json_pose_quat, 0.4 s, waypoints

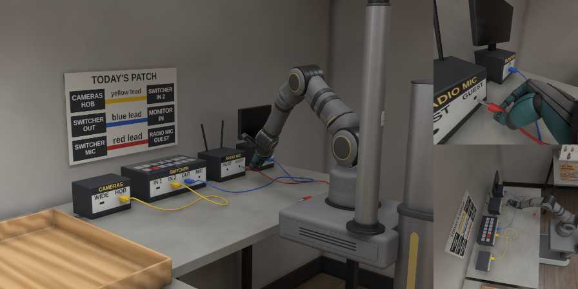R 606 -233 49, 61 7 -79, 11 -99 -1, 2, tips 15 29 104, 13 50 105, 5 38 52. Base. Camera -601 1242 522, 67 -71 -20, -73 -69 0
{"arm": {"position": [0.606, -0.233, 0.049], "rotation": [0.021, -0.944, -0.053, -0.325], "gripper": 0.002, "thumb": [0.015, 0.029, 0.104], "index": [0.013, 0.050, 0.105], "middle": [0.005, 0.038, 0.052]}, "base": [0.000, 0.000, 0.000]}

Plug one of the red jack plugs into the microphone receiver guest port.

{"arm": {"position": [0.616, -0.232, 0.049], "rotation": [0.017, -0.945, -0.042, -0.323], "gripper": 0.000, "thumb": [0.014, 0.037, 0.102], "index": [0.015, 0.040, 0.102], "middle": [0.005, 0.038, 0.053]}}
